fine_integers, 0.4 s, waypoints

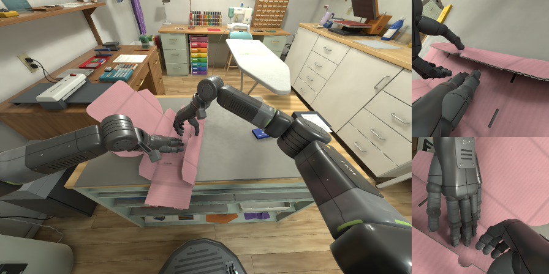R 564 -13 46, -2 -9 -100, 28 96 -9, 50, tips 15 11 125, 21 76 126, 4 76 125, -13 77 122, -28 79 109. L 463 91 12, -9 11 -99, -71 69 14, 30, tips 55 -104 74, 27 -143 97, 4 -155 100, -18 -145 98, -39 -120 89. Base. Head -9 39. Camera 154 -14 468, 66 -12 -74, -16 -99 2
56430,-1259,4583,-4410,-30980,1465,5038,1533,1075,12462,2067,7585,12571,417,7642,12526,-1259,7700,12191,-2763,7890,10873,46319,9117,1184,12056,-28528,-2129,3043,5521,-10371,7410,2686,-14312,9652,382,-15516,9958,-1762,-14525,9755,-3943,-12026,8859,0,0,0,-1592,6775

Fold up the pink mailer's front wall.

56422,-1042,4485,-4365,-30983,1328,3173,1608,3101,12250,2064,7605,12573,422,7607,12535,-1256,7716,12193,-2756,7909,10871,46024,9375,242,11919,-28106,-3078,1491,5502,-10381,7420,2684,-14321,9640,382,-13816,11558,-1758,-14540,9775,-3952,-12262,8519,4,-5,3,-1590,6775
